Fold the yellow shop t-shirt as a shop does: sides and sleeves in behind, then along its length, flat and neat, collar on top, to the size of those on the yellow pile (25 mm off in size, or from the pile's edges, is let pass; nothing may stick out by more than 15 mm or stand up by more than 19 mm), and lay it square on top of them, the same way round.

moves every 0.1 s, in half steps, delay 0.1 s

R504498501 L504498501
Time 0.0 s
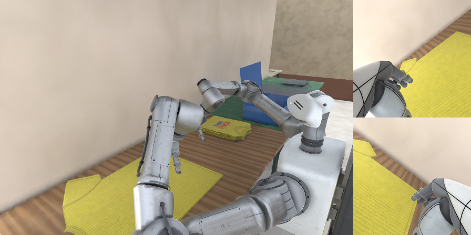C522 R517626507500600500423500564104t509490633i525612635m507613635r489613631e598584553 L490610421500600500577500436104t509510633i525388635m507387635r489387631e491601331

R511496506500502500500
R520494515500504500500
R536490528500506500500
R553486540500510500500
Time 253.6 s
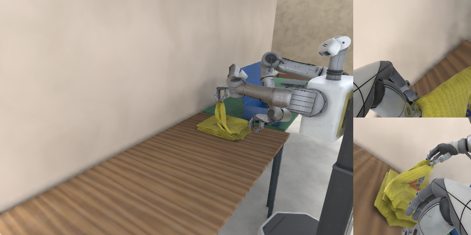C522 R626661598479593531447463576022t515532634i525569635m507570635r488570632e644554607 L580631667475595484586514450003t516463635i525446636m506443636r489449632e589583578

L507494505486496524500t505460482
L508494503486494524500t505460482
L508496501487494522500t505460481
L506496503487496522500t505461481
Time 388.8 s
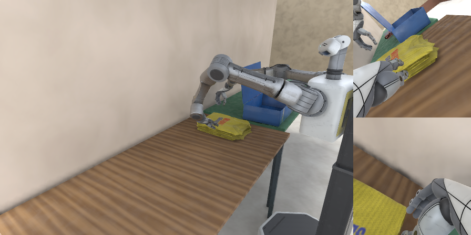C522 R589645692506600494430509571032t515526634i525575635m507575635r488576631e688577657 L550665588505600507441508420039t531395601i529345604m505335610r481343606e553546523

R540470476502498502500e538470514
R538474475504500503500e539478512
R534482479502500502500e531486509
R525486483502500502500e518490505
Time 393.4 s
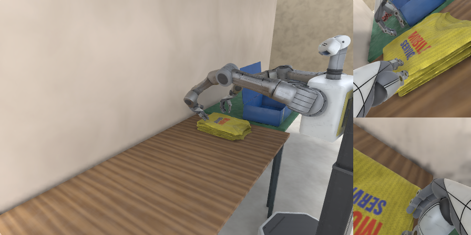C522 R597660683510599490430514570032t515526634i525575635m507575635r488576631e694581660 L538664629494599491441490420039t531395601i529345604m505335610r481343606e571563561

R500516498 L501516506
R502524498 L502524500
R502526498 L500528498
R500524498 L500524498
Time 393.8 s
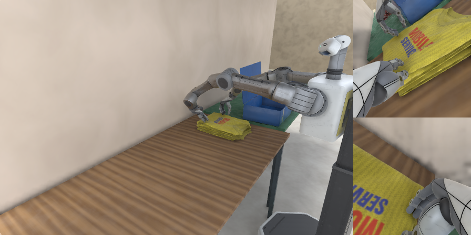C522 R597664683510599490430514570032t515526634i525575635m507575635r488576631e693584659 L538668631494599492441490420039t531395601i529345604m505335610r481343606e572569564

R501518496 L503520496
R503514496 L503514496
R504510499 L505510497
R502508498 L505506497
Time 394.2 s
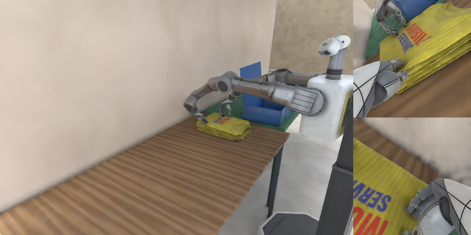C522 R596669683510599490430514570032t515526634i525575635m507575635r488576631e692587659 L538673631494599492441490420039t531395601i529345604m505334610r481343606e572573564

L502502498
hold
hold
R502500498m500502501
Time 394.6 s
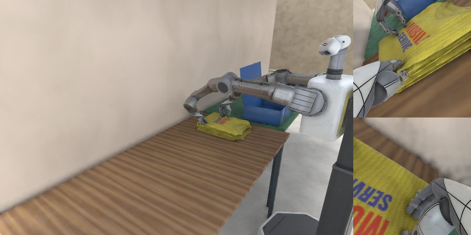C522 R596670683510599490430514570032t515526634i525575635m507574635r488576631e692587659 L538674631494600492441490420039t531395601i529345604m505334610r481343606e572574564

R502494498 L503490496
R502484498 L503482496
R502474498 L502474498
R502470498 L503470496
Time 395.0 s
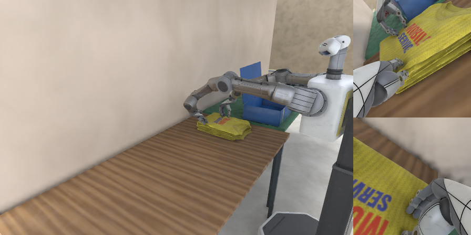C522 R596669683510599490430514570032t515526634i525575635m507575635r488576631e692587659 L538672631494600492441490420039t531395601i529345604m504334610r481343606e572572564

R503478496 L503476496
Rm500499500
hold
hold
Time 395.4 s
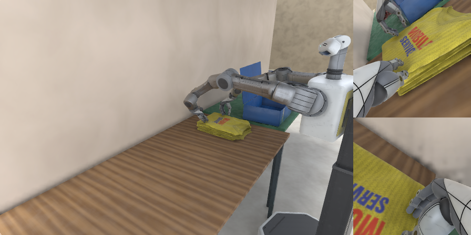C522 R597665683510599490430514570033t515526634i525575635m507576636r488576631e693584659 L538669631494599492441490420039t531395601i529345604m504334610r481343606e572569564

hold
hold
R501496496
L503496496
hold
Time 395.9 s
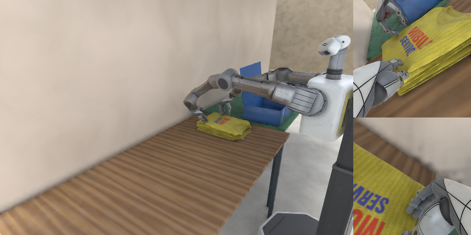C522 R596665683510599490430514570032t515526634i525575635m507575636r488576631e693584659 L538669631494599492441490420039t531395601i529345604m504334610r481343606e572569564

hold
R503490496 L503492494
R505480497 L501484494
R509472495 L499476492
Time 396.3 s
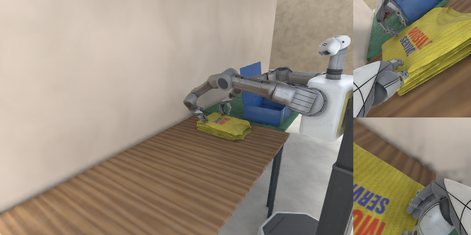C522 R596664683510599490430514570032t515526634i525575635m507575636r488576631e693584659 L538668631494599492441490420039t531395601i529345604m504334610r481343606e572568563

R511470494 L500474488
R517478494502504502500 L498480486
R523486493505506505500 L496488483502500498500
R531490493507506505500 L495496481505500495500
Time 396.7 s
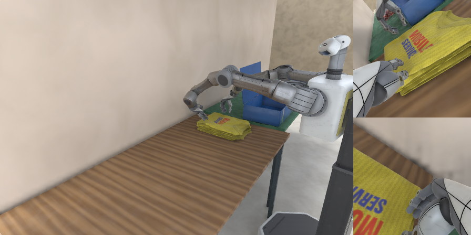C522 R598659682509599491431513571032t515526634i525575635m507575636r488576631e695580660 L537664629494599492441490420039t531395601i529345604m504334610r481343606e571564562

R538492490507506505500 L495498481507500495500
R544494490507506505500 L493498477507500495500
R546494491505506505500 L496496475507500495500
R548496489505506505500e533482507 L494498475507500495500
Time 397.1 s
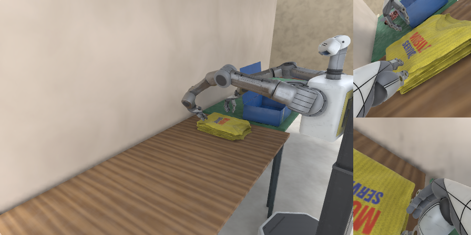C522 R606658681504600496434505575032t515526634i525575635m507575636r488576631e704575663 L536664626497600496441495419039t531395601i529345604m504334610r481343606e568563558

R548498487505506505500 L494498475507500495500
R546496487507506505500 L492498471507500495500
R544498486505506505500 L493498469507500495500
R541500486504504503500 L491500466507500495500
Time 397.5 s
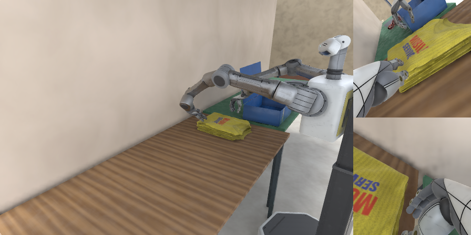C522 R616657679499600501437499578032t515526634i525575635m507575636r488576631e713571664 L534663620501600501441502419039t531395601i529345604m504334610r481343606e563562552

R539502486502502500500 L491500466507500495500
R535506485 L491500464507500495500
R535510485 L491500462507500495500
R535514483 L490500460507500495500
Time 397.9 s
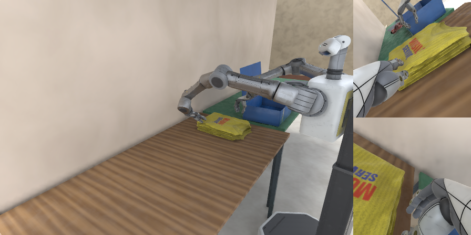C522 R624658677498600503439496579032t515526634i525575635m507575636r488576631e719570665 L532664614504600507441508420039t531395601i529345604m504334610r481343606e559561545

R535518483 L490500460507500495500
R531520484 L490500460507500495500
R529520484 L491500462505500495500
R522516487 L493500469505500497500
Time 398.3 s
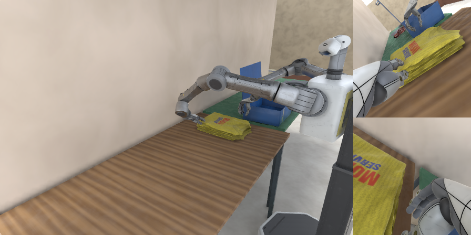C522 R631662673498600503439496579032t515526634i525575635m507575636r488576631e724571666 L529664606508599512441514420039t531395601i529345604m504334610r481343606e554562537

R516510490 L495500479
R509504495 L500498488500500498500
hold
R502500498 L502498498
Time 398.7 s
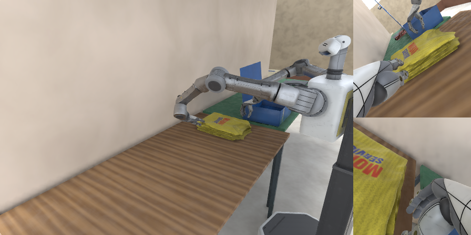C522 R634664672498600503439497579032t515526634i525575635m507575636r488576631e726573666 L528664601510599514442517421039t531395601i529345604m504334610r481343606e552562533

hold
R502498498
hold
hold
R502498500
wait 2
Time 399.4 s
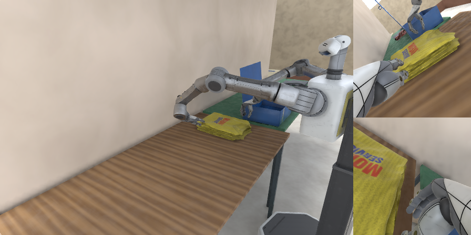C522 R634665672498600503439497579032t515526634i525575635m507575636r488576631e726573666 L528665601510599514442517421039t531395601i529345604m504334610r481343606e552562533

hold
R502506498
R502516498
R502522498
R500522498
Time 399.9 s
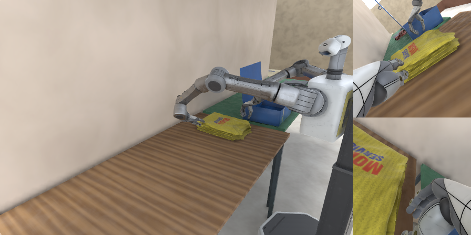C522 R634667672498600503439497579032t515526634i525575635m507575636r488576631e726574666 L528664601510599514442517421039t531395601i529345604m504334610r481343606e552562533

R500520498
R501518496
R499512494
R497506493
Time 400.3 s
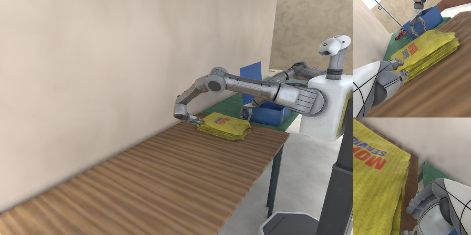C522 R634671672498600502439497579032t515526634i525575635m507575636r488576631e725577666 L528665601510599514442517421039t531395601i529345604m504334610r481343606e552562533

R495502491
R494500489
R494498489
R493498491
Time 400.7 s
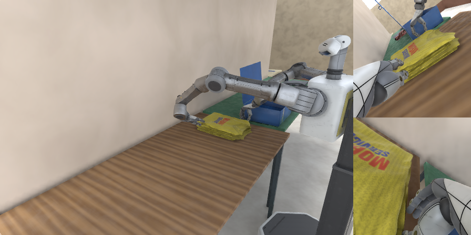C522 R632672670498600503439497579032t515526634i525575635m507575636r488576631e723578666 L528664601510599514442517421039t531395601i529345604m504334610r481343606e552562533

R495498491
R495498491
R497498491
R497498493
